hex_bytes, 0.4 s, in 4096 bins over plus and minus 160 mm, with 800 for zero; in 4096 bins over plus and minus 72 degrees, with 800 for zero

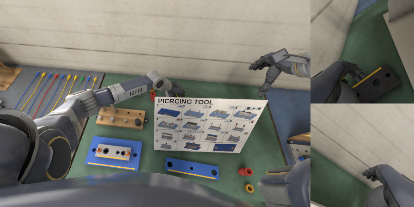R 352 369 288, 0 100 0, 14 0 99, 96, tips 15 -12 123, 21 106 124, 4 106 125, -13 107 122, -28 104 102. L 113 679 394, 0 100 0, -94 0 -34, 55, tips 15 -12 125, 24 -83 126, 6 -81 126, -10 -40 66, -21 -39 59. Base. Head 8 62. Camera 694, 0 88 47, 100 0 0

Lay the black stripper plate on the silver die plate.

8008008008008008000008008008008008008008008008008008008008008008008027FE804800800800A118196677A67F28D17DF7F38B47D48018007DE8008007DC800800800800800
